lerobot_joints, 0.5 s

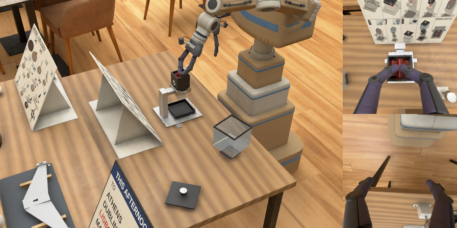R joints 106 1 -113 136 -72 -15 132, 260 -122 81, 19 0 -98, -1 100 0, 120, tips 0 -69 146, 0 68 146. L joints 120 15 -125 83 -54 0 -111, 589 199 215, 53 1 -85, 1 -100 -1, 0, tips 0 7 146, 0 -8 147. Torso joints 442. Base. Camera 1273 1507 1171, -34 -70 -63, -90 45 -1
{"right_j1.pos": 105.6, "right_j2.pos": 0.7, "right_j3.pos": -113.3, "right_j4.pos": 135.9, "right_j5.pos": -71.6, "right_j6.pos": -15.0, "right_j7.pos": 131.6, "right_grip.pos": 95, "right_thumb_x.pos": 0.0, "right_thumb_y.pos": -68.6, "right_thumb_z.pos": 146.3, "right_index_x.pos": 0.0, "right_index_y.pos": 68.2, "right_index_z.pos": 146.2, "left_j1.pos": 119.9, "left_j2.pos": 15.1, "left_j3.pos": -125.4, "left_j4.pos": 82.8, "left_j5.pos": -53.8, "left_j6.pos": -0.1, "left_j7.pos": -110.7, "left_grip.pos": 0, "left_thumb_x.pos": 0.0, "left_thumb_y.pos": 7.3, "left_thumb_z.pos": 146.0, "left_index_x.pos": 0.0, "left_index_y.pos": -7.7, "left_index_z.pos": 146.7, "t1.pos": 441.6, "forward.pos": 0.0, "left.pos": 0.0, "turn_left.pos": 0.0}

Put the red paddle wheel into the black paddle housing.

{"right_j1.pos": 105.6, "right_j2.pos": 0.7, "right_j3.pos": -113.3, "right_j4.pos": 135.9, "right_j5.pos": -71.6, "right_j6.pos": -15.0, "right_j7.pos": 131.6, "right_grip.pos": 95, "right_thumb_x.pos": 0.0, "right_thumb_y.pos": -68.6, "right_thumb_z.pos": 146.4, "right_index_x.pos": 0.0, "right_index_y.pos": 68.3, "right_index_z.pos": 146.2, "left_j1.pos": 121.6, "left_j2.pos": 15.0, "left_j3.pos": -124.8, "left_j4.pos": 82.4, "left_j5.pos": -55.0, "left_j6.pos": 1.7, "left_j7.pos": -111.1, "left_grip.pos": 26, "left_thumb_x.pos": 0.0, "left_thumb_y.pos": 24.7, "left_thumb_z.pos": 145.9, "left_index_x.pos": 0.0, "left_index_y.pos": -24.4, "left_index_z.pos": 146.5, "t1.pos": 441.6, "forward.pos": -0.2, "left.pos": -0.2, "turn_left.pos": 0.0}
